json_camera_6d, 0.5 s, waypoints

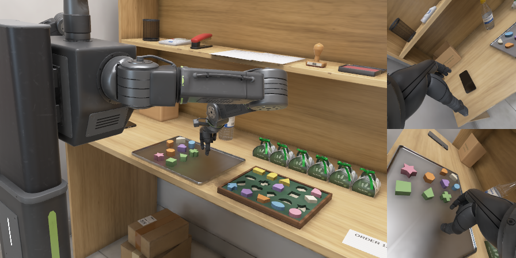R 40 73 1290, -5 95 32, -26 -32 91, 26, tips 12 13 105, 12 66 106, 5 37 62, -8 34 56, -17 33 50. L -404 -233 1427, -5 94 33, -66 22 -72, 81, tips 13 10 103, 18 -89 104, 3 -90 105, -11 -90 102, -24 -88 86. Base. Camera 552, 5 -94 -33
{"right": {"position": [0.040, 0.073, 1.290], "rotation": [-0.965, 0.038, -0.261, -0.259, -0.319, 0.912], "gripper": 0.026, "thumb": [0.012, 0.013, 0.105], "index": [0.012, 0.066, 0.106], "middle": [0.005, 0.037, 0.062], "ring": [-0.008, 0.034, 0.056], "little": [-0.017, 0.033, 0.050]}, "left": {"position": [-0.404, -0.233, 1.427], "rotation": [0.752, 0.252, -0.609, -0.657, 0.216, -0.722], "gripper": 0.081, "thumb": [0.013, 0.010, 0.103], "index": [0.018, -0.089, 0.104], "middle": [0.003, -0.090, 0.105], "ring": [-0.011, -0.090, 0.102], "little": [-0.024, -0.088, 0.086]}, "base": [0.000, 0.000, 0.000]}

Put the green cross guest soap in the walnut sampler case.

{"right": {"position": [0.002, 0.066, 1.360], "rotation": [-0.962, 0.041, -0.268, -0.267, -0.328, 0.906], "gripper": 0.026, "thumb": [0.013, 0.013, 0.105], "index": [0.012, 0.066, 0.106], "middle": [0.005, 0.037, 0.061], "ring": [-0.008, 0.034, 0.055], "little": [-0.018, 0.033, 0.049]}, "left": {"position": [-0.403, -0.234, 1.427], "rotation": [0.752, 0.251, -0.610, -0.657, 0.217, -0.722], "gripper": 0.081, "thumb": [0.013, 0.010, 0.103], "index": [0.018, -0.089, 0.104], "middle": [0.003, -0.090, 0.105], "ring": [-0.011, -0.090, 0.102], "little": [-0.024, -0.088, 0.086]}, "base": [0.000, 0.000, 0.000]}
